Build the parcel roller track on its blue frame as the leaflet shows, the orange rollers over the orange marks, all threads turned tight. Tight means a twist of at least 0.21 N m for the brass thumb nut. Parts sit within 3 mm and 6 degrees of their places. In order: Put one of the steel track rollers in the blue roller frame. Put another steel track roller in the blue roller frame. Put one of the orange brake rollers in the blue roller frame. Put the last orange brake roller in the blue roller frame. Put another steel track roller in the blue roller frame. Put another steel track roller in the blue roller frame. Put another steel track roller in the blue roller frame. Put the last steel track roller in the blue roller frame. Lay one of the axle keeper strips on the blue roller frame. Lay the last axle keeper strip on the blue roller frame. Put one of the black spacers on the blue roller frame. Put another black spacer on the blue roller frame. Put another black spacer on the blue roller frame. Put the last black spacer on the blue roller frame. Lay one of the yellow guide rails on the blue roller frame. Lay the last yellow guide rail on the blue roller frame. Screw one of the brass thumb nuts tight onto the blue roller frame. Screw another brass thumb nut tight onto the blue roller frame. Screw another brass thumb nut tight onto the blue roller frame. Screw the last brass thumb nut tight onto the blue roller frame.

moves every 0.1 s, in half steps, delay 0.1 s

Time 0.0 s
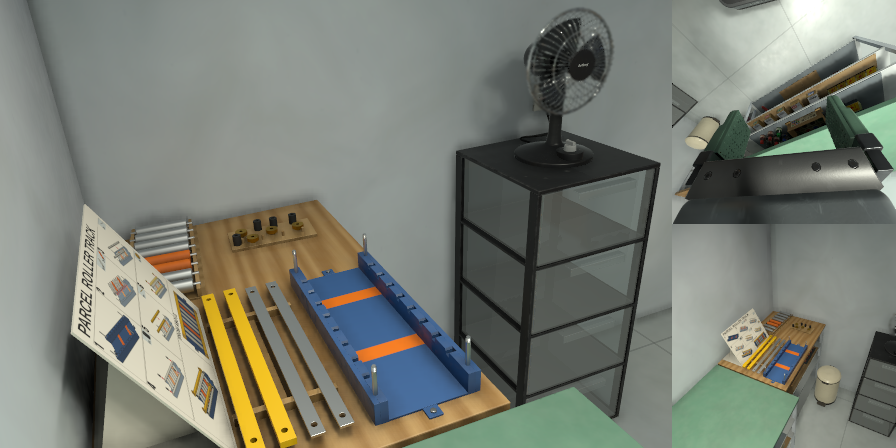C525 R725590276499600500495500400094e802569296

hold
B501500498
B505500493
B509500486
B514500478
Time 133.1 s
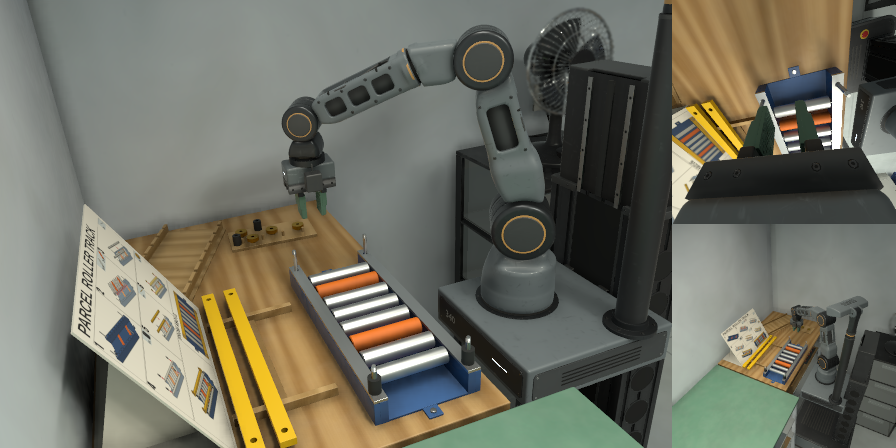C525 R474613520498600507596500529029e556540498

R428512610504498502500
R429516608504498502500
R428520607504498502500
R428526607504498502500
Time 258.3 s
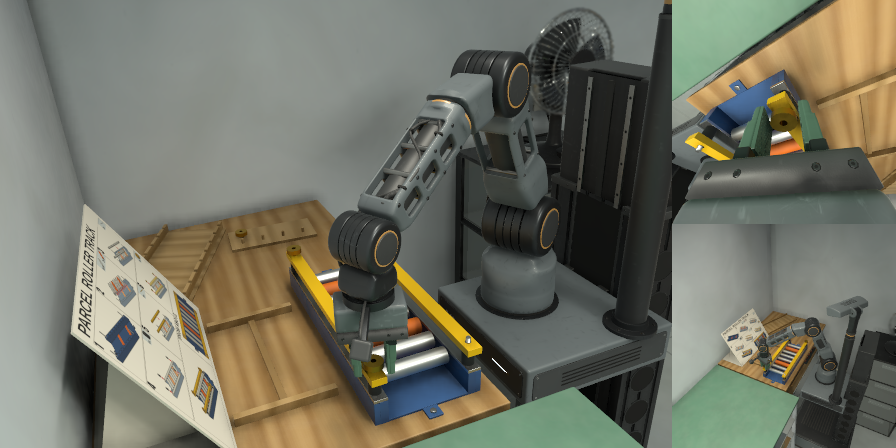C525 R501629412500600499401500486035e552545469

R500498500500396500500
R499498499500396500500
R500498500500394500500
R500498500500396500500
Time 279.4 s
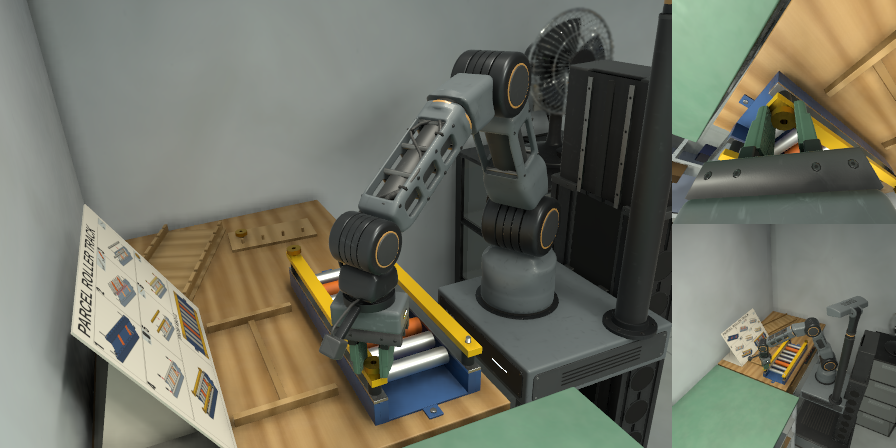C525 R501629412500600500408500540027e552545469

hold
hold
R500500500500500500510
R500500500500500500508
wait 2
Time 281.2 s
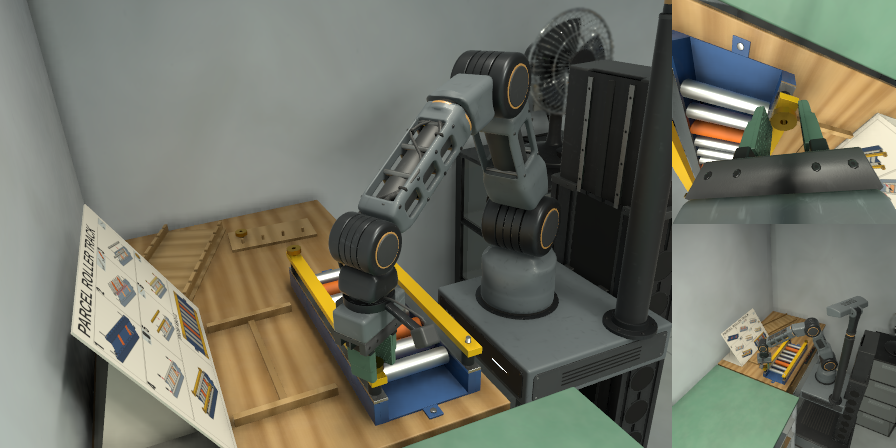C525 R501629411500600500445500417035e552545469

R500500500500396500500
R500500500499396499500
R499500501499396499500
R500500500500396500500
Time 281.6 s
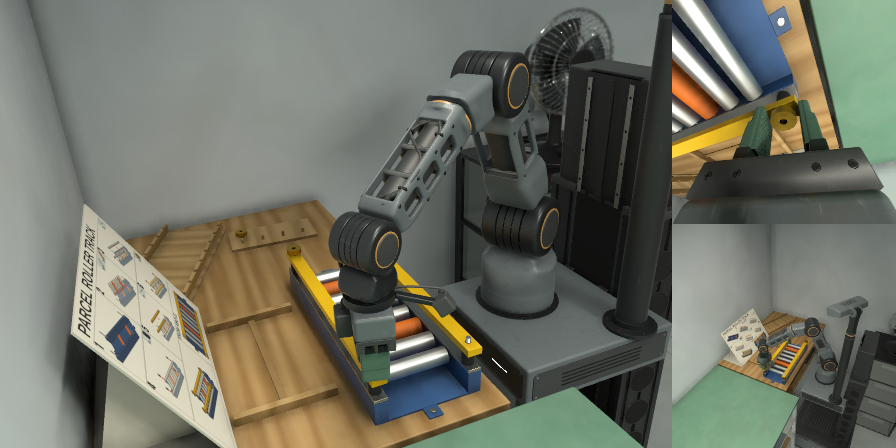C525 R501629411500600500520500402035e552545469

R500500500500396500500
R500500500500396500500
R500500500500396500500
R500500500501396499500
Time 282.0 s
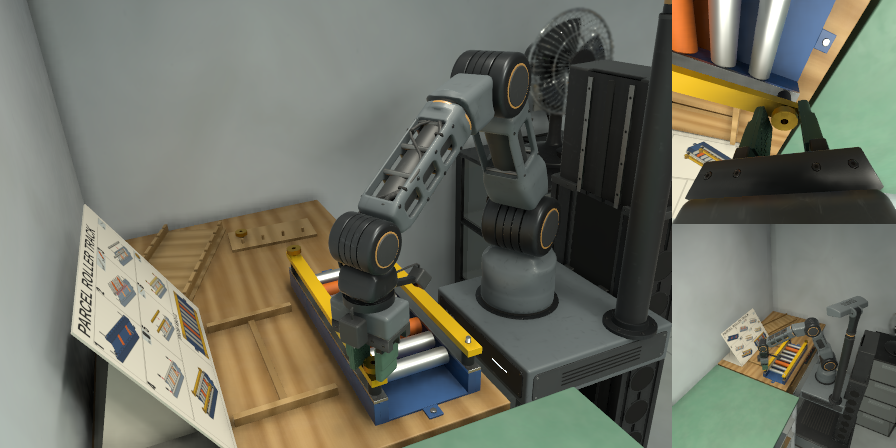C525 R501629411500600500583500445035e552545469

R500500500501396499500
R500500500499396499500
R500500500499396499500
R500500500500396500500
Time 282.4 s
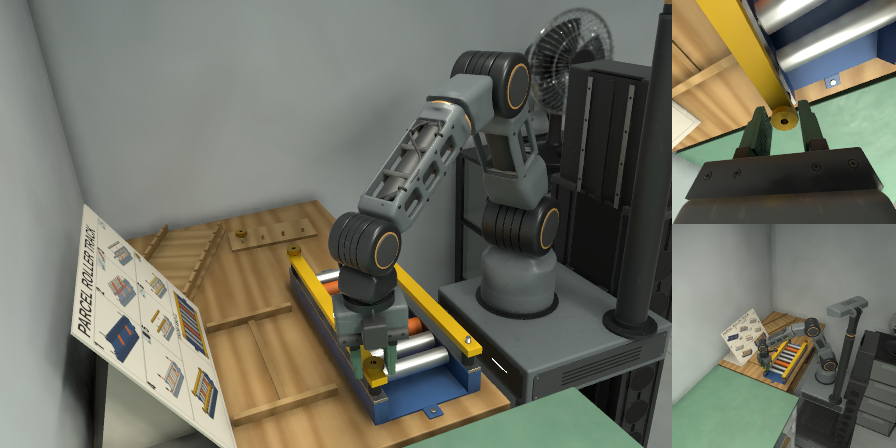C525 R501629411500600500598500520035e552545468

R500500500500396500500
R501498501500396500500
R499500501500420500500
R500500500500462500500
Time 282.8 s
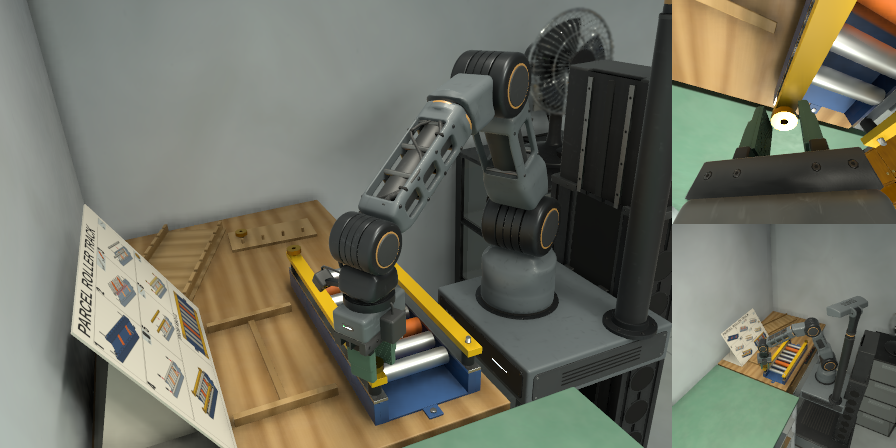C525 R501629412500600500557500582035e552545469

hold
hold
hold
R500500500500500500465
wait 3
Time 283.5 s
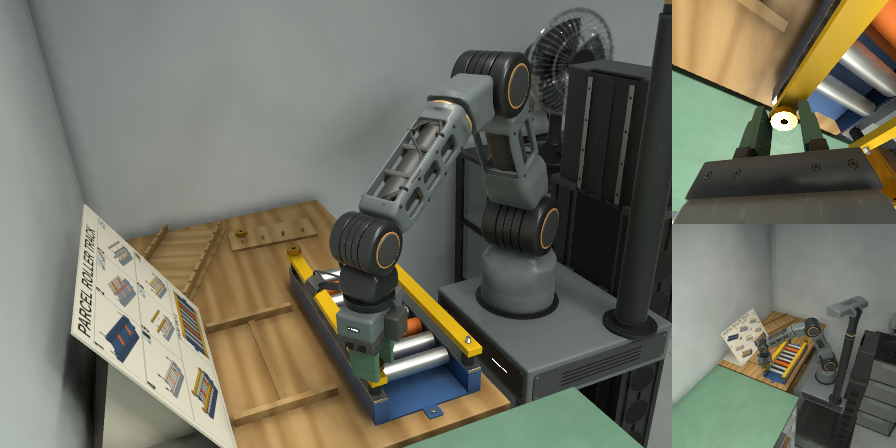C525 R501629411500600500549500587035e552545469

hold
hold
hold
hold
R500500500500524500500
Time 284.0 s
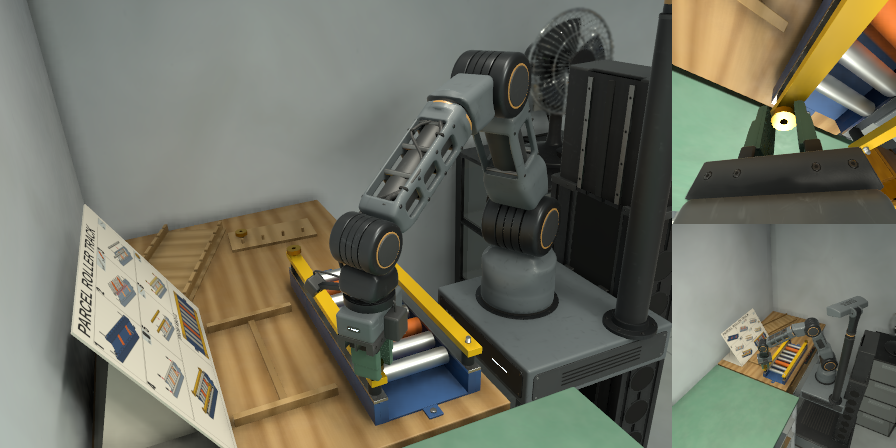C525 R501629412500600500549500587027e552545469

R499500501500566500500
R499500501500596500500
R500500500500606500500
R500500500500606500500
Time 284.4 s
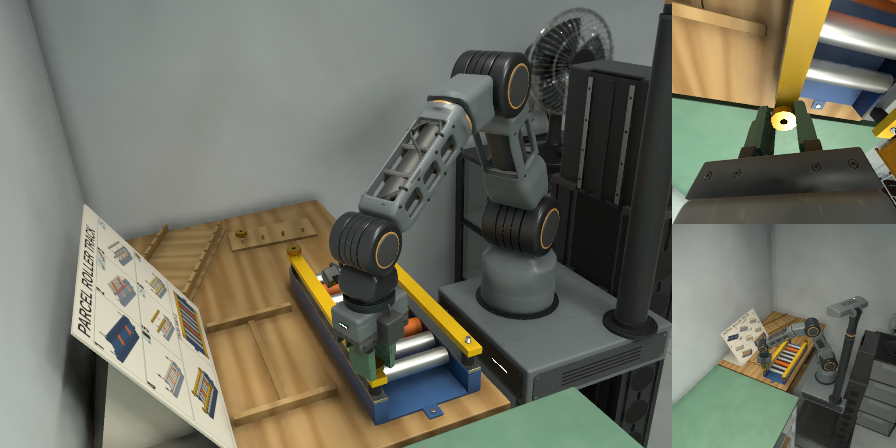C525 R501629412500600500580500559027e552545469

R500500500501606501500
R500500500501606501500
R501500501501606501500
R501500501501606501500
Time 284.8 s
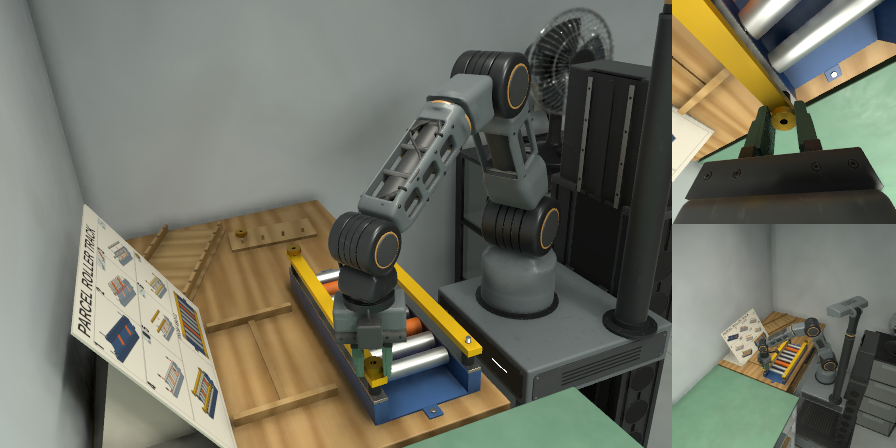C525 R501629411500600500599500484027e552545469

R501500501501606501500
R501500501501608501500
R501500501501608501500
R500500500503606503500
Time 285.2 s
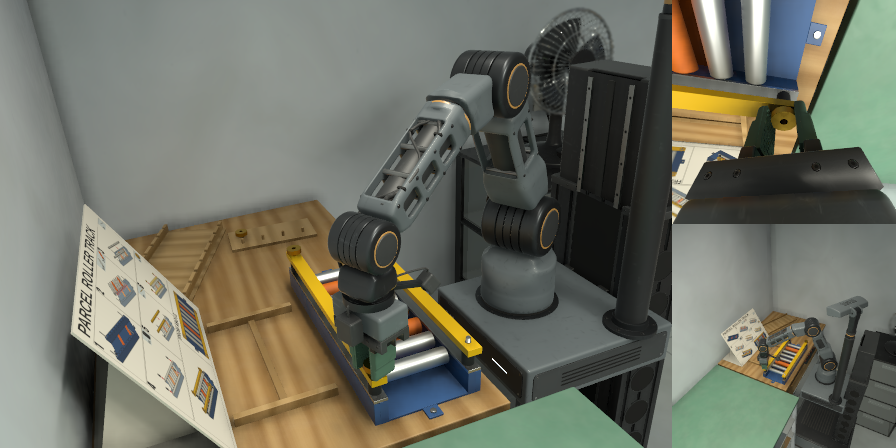C525 R501629411501600499557499418027e552545469

R500500500503606503500
R500500500503604500500
R500500500503606500500
R500500500501606501500
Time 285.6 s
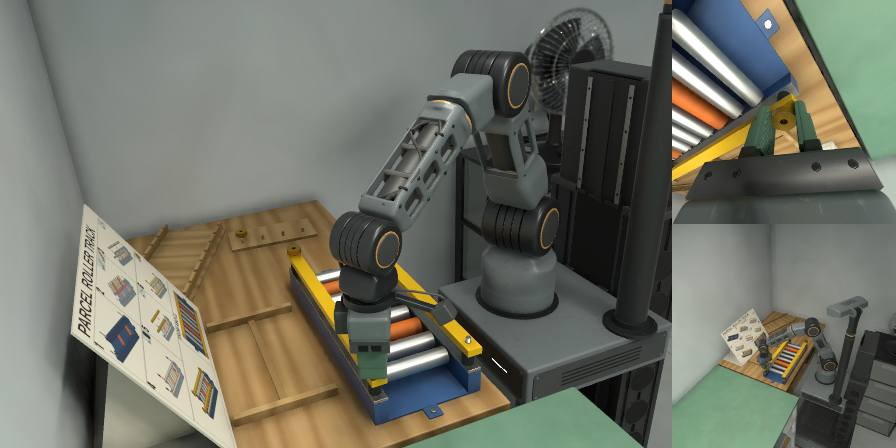C525 R501629412500600499481499402027e552545469

R500500500501606501500
R500500500500608500500
R500500500500608500500
R500500500501582501500
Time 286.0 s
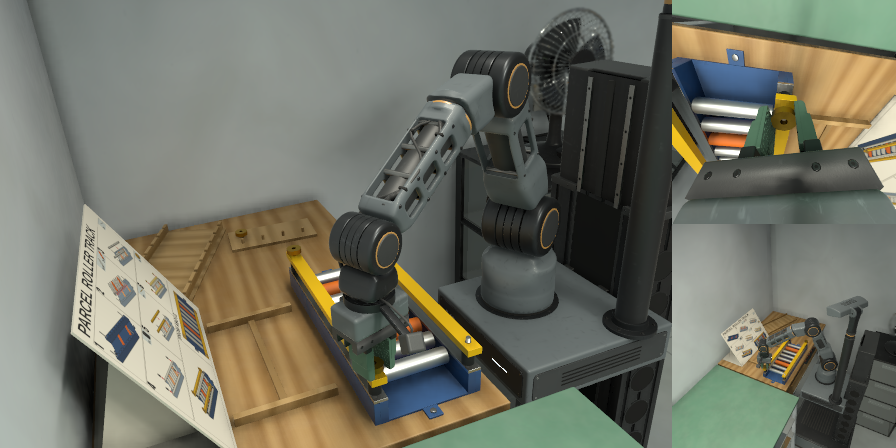C525 R501629412500600500416500446027e552545469

R500500500500540500500
hold
hold
R500500500500504500510
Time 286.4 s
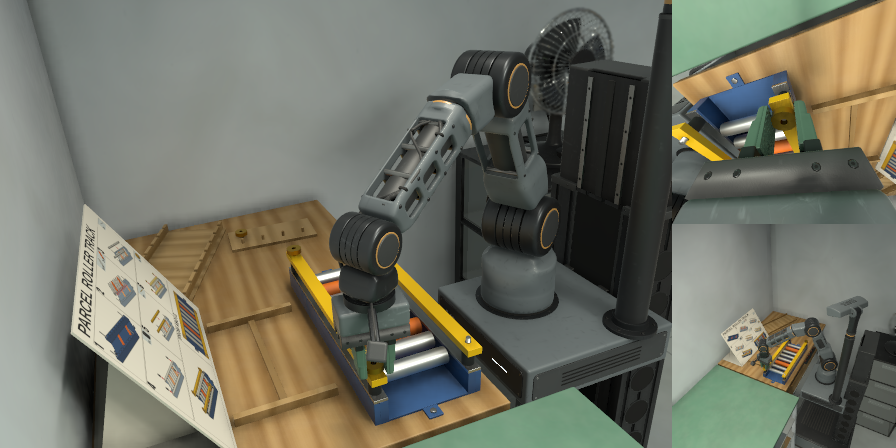C525 R501629412500600500402500479027e552545469

hold
hold
hold
hold
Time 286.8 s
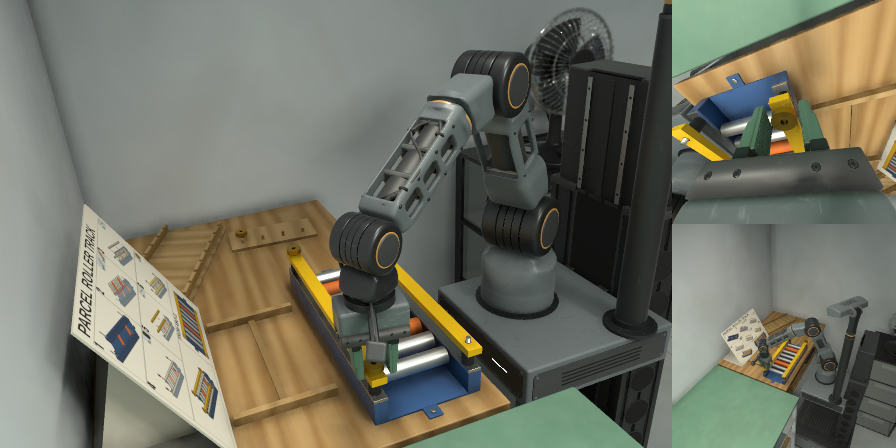C525 R501629411500600500402500480037e552545469

hold
R500496500
R498476504500498500500
R495454513500492500500
R480444543501470501500
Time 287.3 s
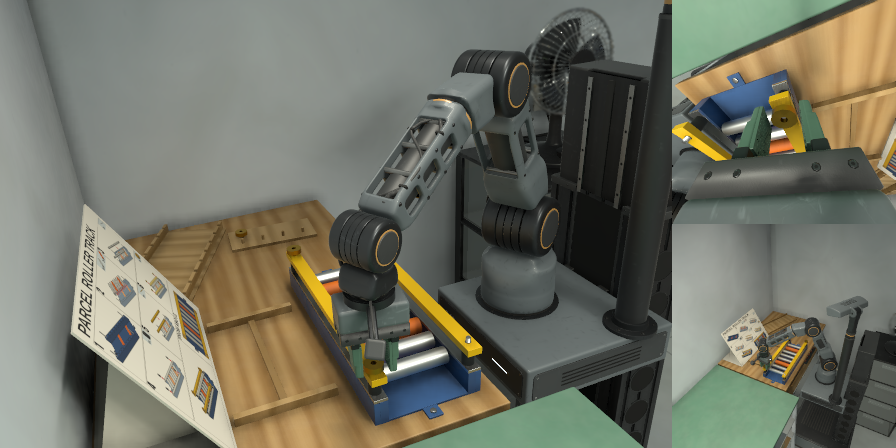C525 R501627412500600500402500480037e553545469

R462448577503448500500
R452460600504434502500
R447472610504426502500
R447480616506422500500
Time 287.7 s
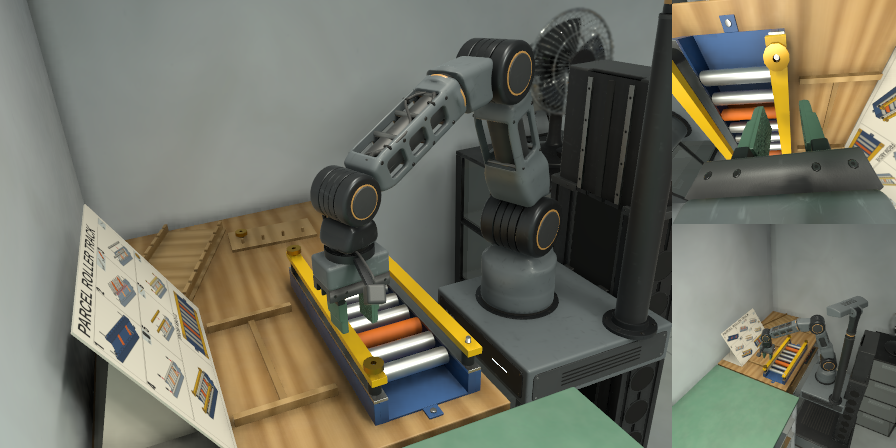C525 R494616426498600501414499448037e556541478

R446486617506420500500
R444492616506420500500
R443492617506420500500
R444494619507420502500
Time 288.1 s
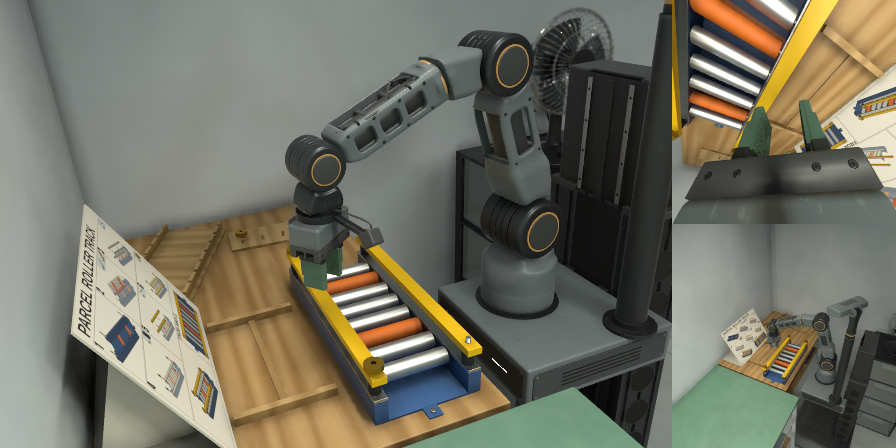C525 R482613451497600503458501409037e557540485

R444496619508420500500
R444498619510420499500
R443500617509422497500
R444502619509422497500
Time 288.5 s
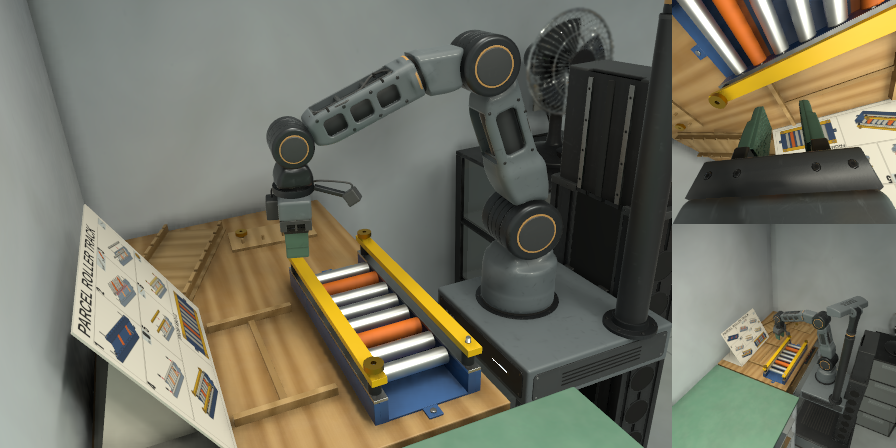C525 R470612477494600506517507402037e553541490

R444502619510420499500
R444504619510420499500
R443506617509422497500
R443508617510420496500
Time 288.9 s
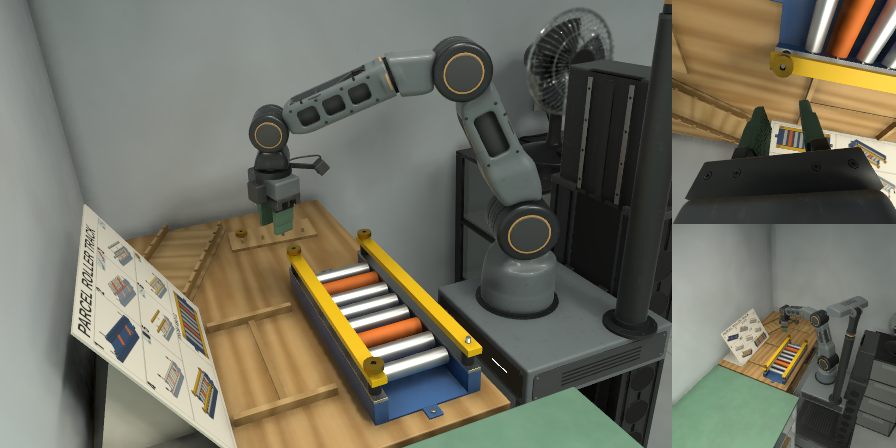C525 R458612503491599508569512429037e544544495

R444510619513420496500
R446514617513422496500
R443520617511422497500
R443526617513422496500
